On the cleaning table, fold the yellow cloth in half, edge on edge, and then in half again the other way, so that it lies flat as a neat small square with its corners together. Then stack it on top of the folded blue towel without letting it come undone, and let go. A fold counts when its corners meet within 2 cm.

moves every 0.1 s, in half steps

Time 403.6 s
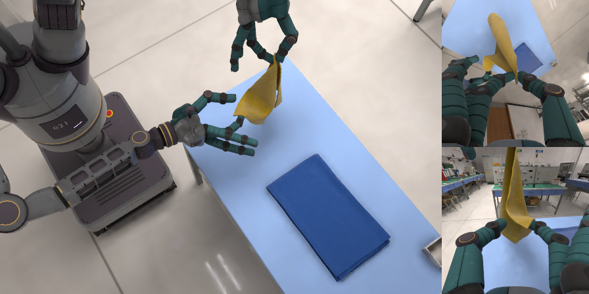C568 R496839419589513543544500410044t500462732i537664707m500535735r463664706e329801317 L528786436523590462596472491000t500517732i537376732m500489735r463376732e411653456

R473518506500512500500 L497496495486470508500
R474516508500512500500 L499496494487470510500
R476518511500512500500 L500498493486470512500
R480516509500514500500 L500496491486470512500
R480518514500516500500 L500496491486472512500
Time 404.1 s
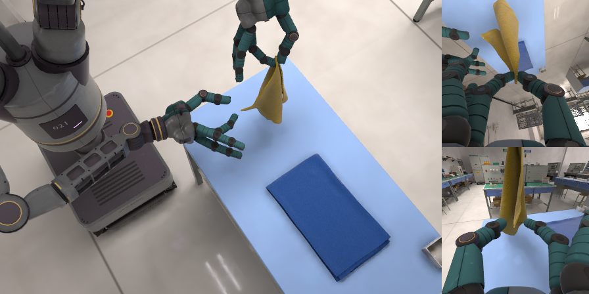C568 R490845420594514532532500405044t500462732i537664707m500535735r463664706e328805318 L529786434525587458596483523000t500517732i537376732m500489735r463376732e411654454

R481518515500518500500 L498496492486472512500
R486518520500518500500e526522525 L498496492486470512500e511506496
R490516519500518500500e534516527 L500496491486470512500e509504500
R492516523500518500500e538516531 L500496491486470512500e509506492
R491518521500518500500e542516533 L500496491486470512500e511508487
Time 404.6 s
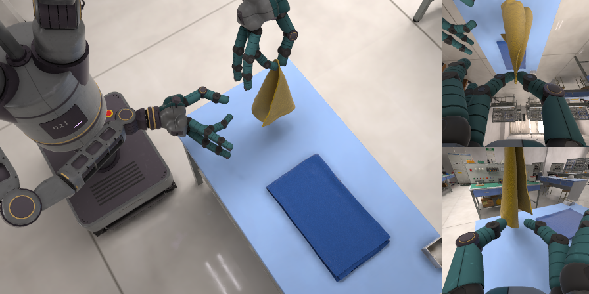C568 R486850424598514516516500401044t500462732i537664707m500535735r463664706e334810324 L530786431527584454586500551000t500517732i537376732m500489735r463376732e412655453

R496516521500518500500e545516539 L498496492486472512500e508508486
R497514523500518500500e547518542 L498496492486472512500e510508485
R499514523500520500500e548520548 L498496492485470513500e510508485
R499514526500520500500e549520550 L499496489485470513500
R500514525500518500500e549518553 L500496491486472512500
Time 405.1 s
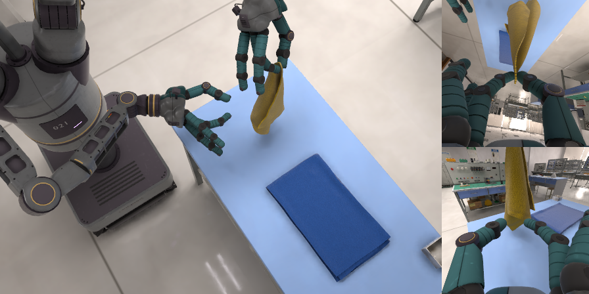C568 R486855429599514500500500400044t500462732i537664707m500535735r463664706e345815335 L531786429530581450567519572000t500517732i537376732m500489735r463376732e413655450

R499512523500518500500e547516554 L498496492486472512500m500527487
R499512522500518500500e546512552 L498496492488476511500
R498510520500516500500e543506547 L497496495489480509500
R498508517500512500500e541496539 L497496495492484507500
R499504510500510500500e536488530 L496496498496488505500
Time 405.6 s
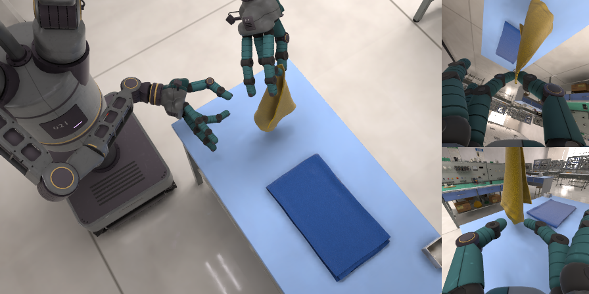C568 R486860433598514486486500401044t500462732i537664707m500535735r463664706e356817347 L532786426533579448547534582000t500517732i537376732m500489735r463376732e412656448

R499500505e522492518
Re508496507 L496494498498500501500
hold
L496494500500500500500
hold
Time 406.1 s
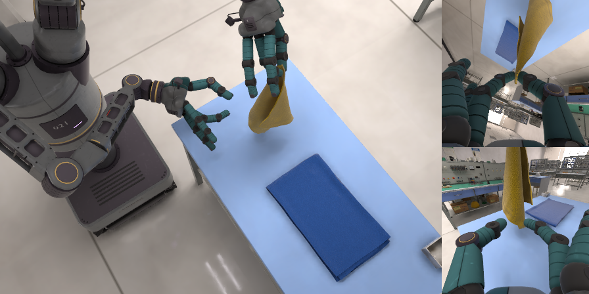C568 R486860434598514484484500401044t500462732i537664707m500535735r463664706e359816349 L532787426533579448545535582000t500517732i537376732m500489735r463376732e412656447

hold
R497496502
L497494502
hold
hold
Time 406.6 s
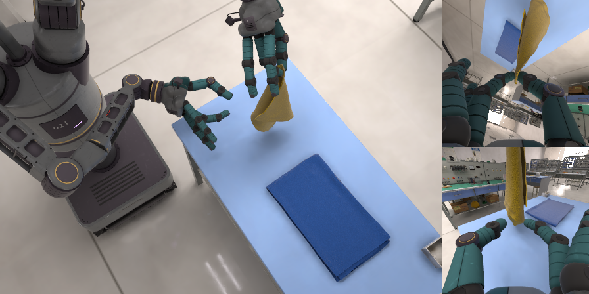C568 R486860434598514484484500401044t500462732i537664707m500535735r463664706e359816349 L532787426533579449545535582000t500517732i537376732m500489735r463376732e412656447

hold
L496496500499498498500
hold
hold
hold
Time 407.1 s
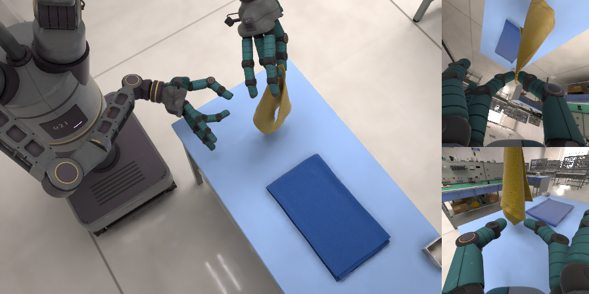C568 R486860434598514484484500401044t500462732i537664707m500535735r463664706e359816349 L532787426534579448544535583000t500517732i537376732m500489735r463376732e412655448

hold
hold
L496494500
hold
hold
